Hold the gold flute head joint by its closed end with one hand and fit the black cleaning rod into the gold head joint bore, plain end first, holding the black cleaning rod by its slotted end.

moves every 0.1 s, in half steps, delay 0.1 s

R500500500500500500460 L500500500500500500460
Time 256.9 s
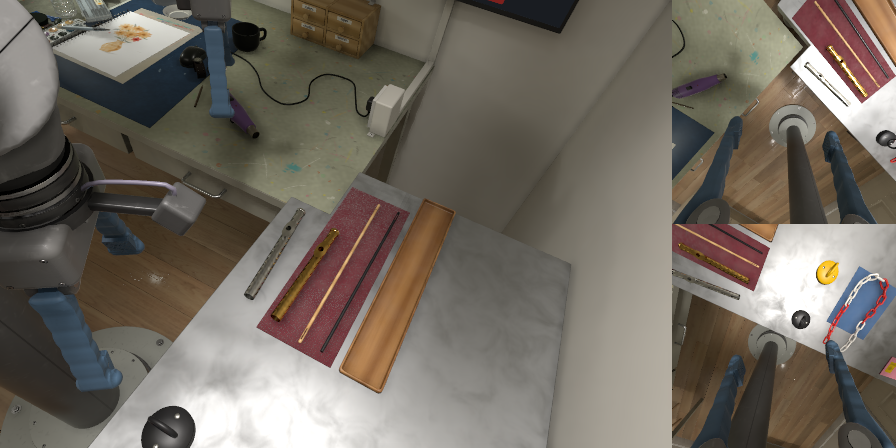C551 R457596294500600500516500401124e439542213 L466597390500600500516500401124e429557461

R504504501500502500460 L506504501500498500460
R512512500500504500460 L514512500500494500460
R528526500500510500500 L534526501500484500500
R546544502500518500461 L558542502500474500460
R562560503498524500500 L578556503500464500460
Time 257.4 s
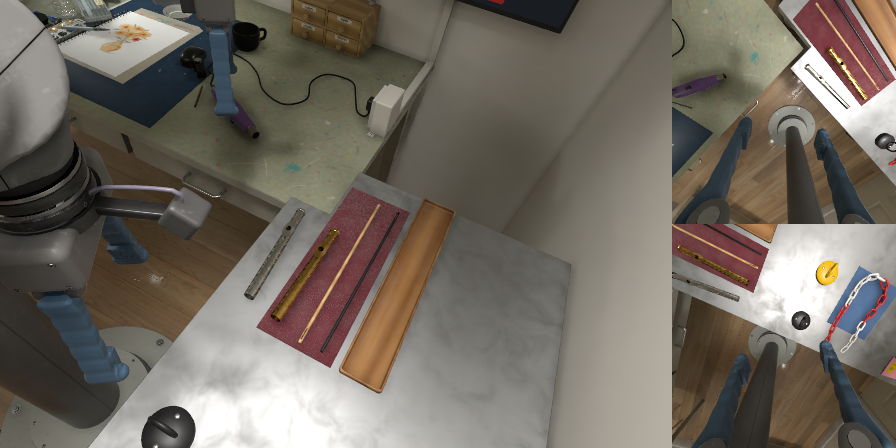C551 R459598294500600500514500401095e439543213 L467598390500600500519500402085e429557460

R574572502498530500500 L596568505500458500460
R583578502498532500500 L602574504500454500460
R585580502498534498500 L608578505500452498465
R587582502498534498500 L608578505500450498500e538550459
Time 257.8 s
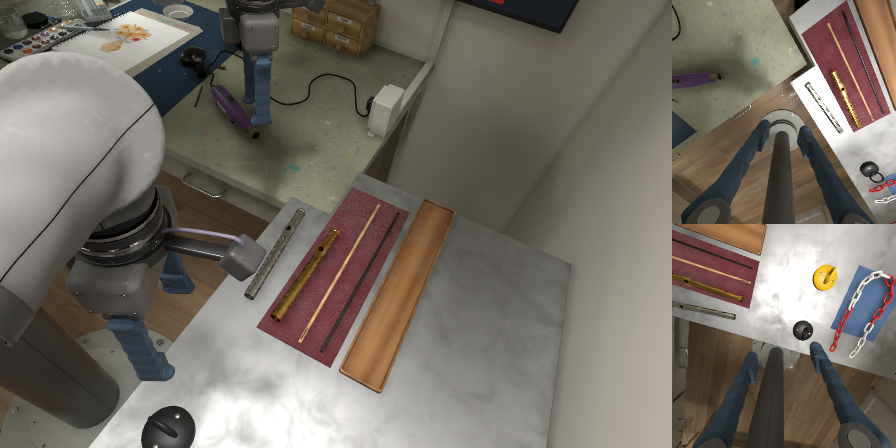C551 R469607294499600499500499400080e442549216 L481608391499600500538500408040e434562457

R587582502498534498500 L608580505500450498500
R587582502498534498500 L610578505501450496500
R587582502498534498500e521556537 L610580505501450496500
R586584504498534498500 L610580505501450496500
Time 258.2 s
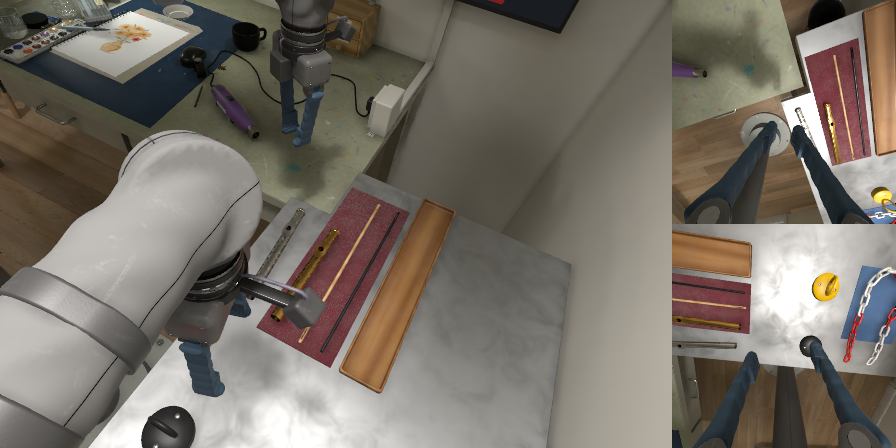C551 R483620294499600498482498402080e445555221 L497620391499600500561501421023e440569450

R584584504500534498500 L610580505500450498500
R582586504500530498500 L608584505500452498500e544530429
R576586503500526498500 L608588505500454498500
R566584501498520498500 L596592504503462496500
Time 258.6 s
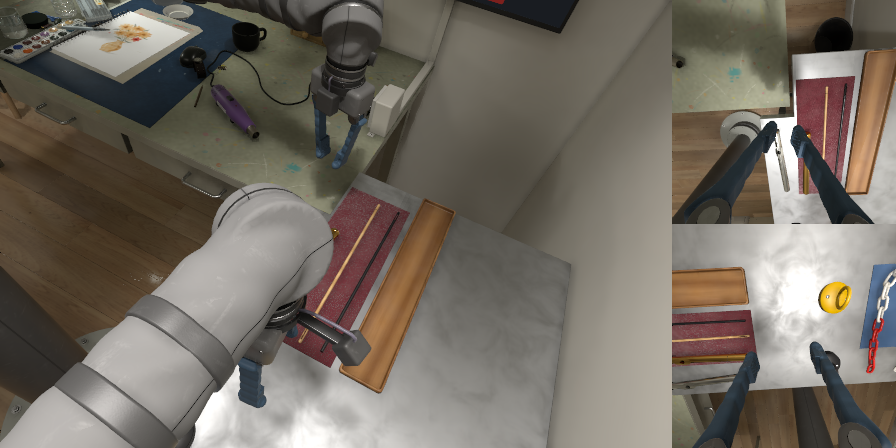C551 R496633295498600498465497407080e449564228 L514632392499600499580501440023e447575440

R554580502498514498500 L582592504503472496500
R538566501 L558580502501482496500
R524550501500504498500 L538562501
R514530500 L522538501
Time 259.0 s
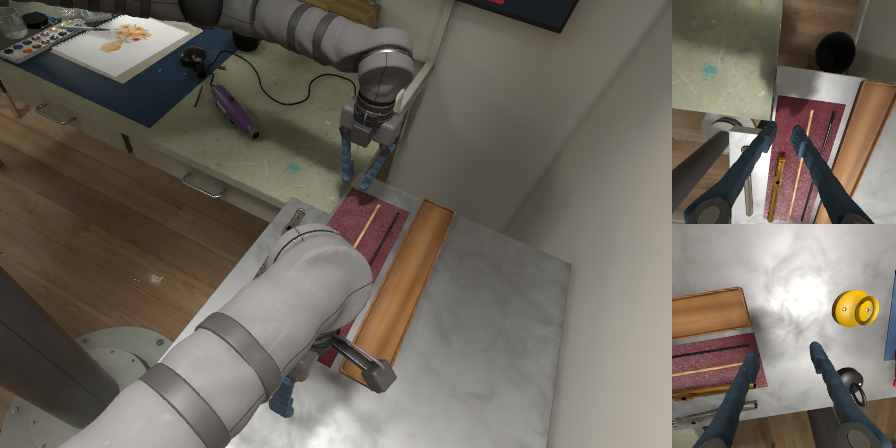C551 R505645295498600497456497410080e451571235 L527646393499600500589501454023e453580428

hold
R504506501
hold
L500502500
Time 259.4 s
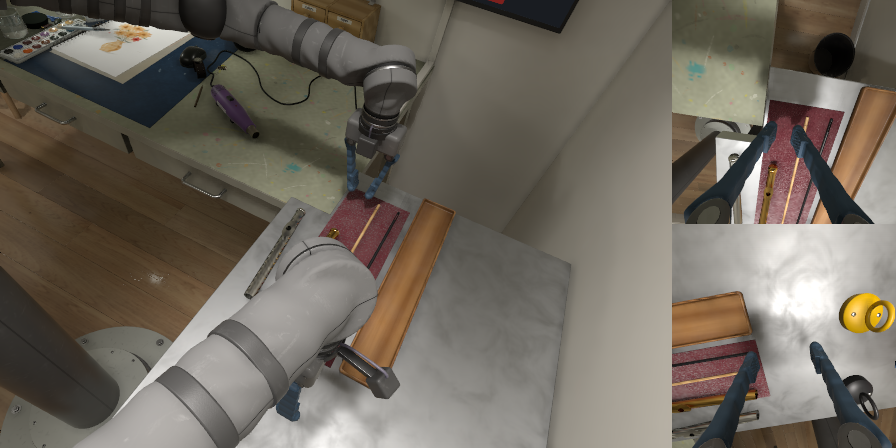C551 R507649295498600497456497410080e451573236 L530650393500600500590500456023e453582425

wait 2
R500504500 L500504500
R500510500 L500508500
R500522502 L500520500
R501534504 L500530500
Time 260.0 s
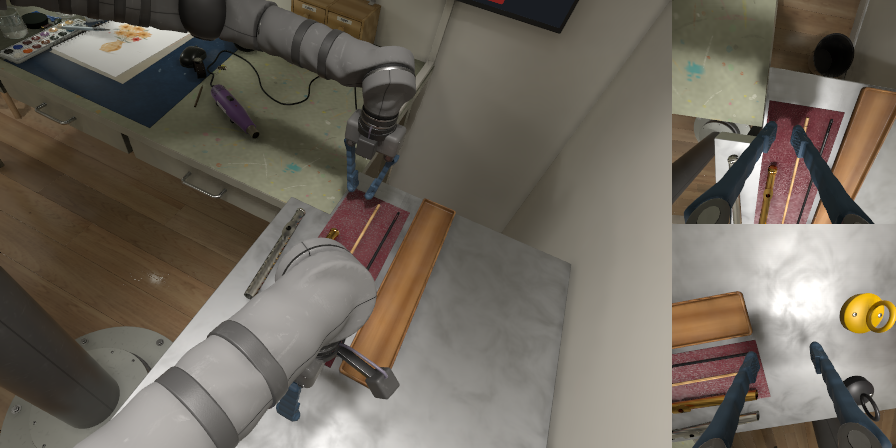C551 R507650295499600498455497410080e451573236 L530651393500600500590500456023e453582426

R501542506 L500540500
R503546508 L502542500
R505542509 L500540500
R505538511 L500536500
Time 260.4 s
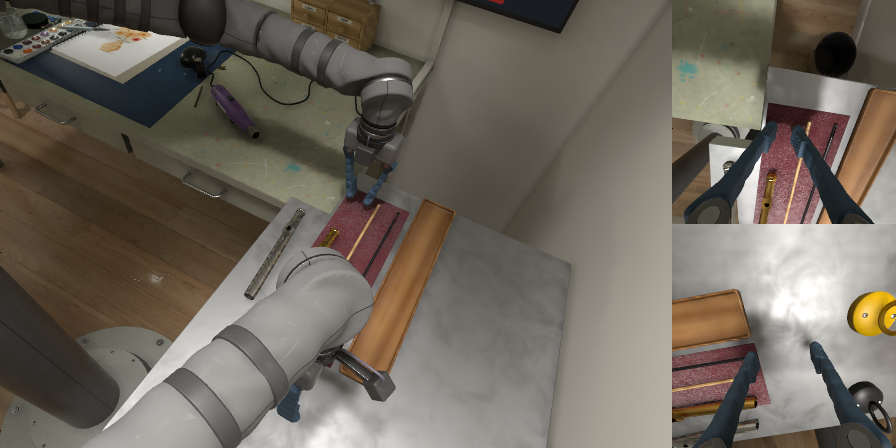C551 R507655296498600497456497410080e451576238 L530656393500600500590500456023e453585424

R505528511 L500528500
R503518507 L500518500
R504510503 L500512500
hold
